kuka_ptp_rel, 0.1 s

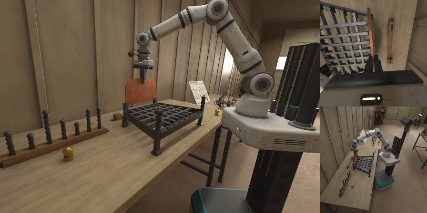R joints 10 33 84 0 63 -63, 647 -105 237, 0 0 -100, 80 -60 0, 5. Torso joints 511. Base. Camera 547 759 329, -1 -97 -26, -100 -1 7

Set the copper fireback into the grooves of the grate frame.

PTP_REL {A1 0.07, A2 0.00, A3 0.37, A4 0.01, A5 -0.37, A6 -0.07}
GRIP(0.0)
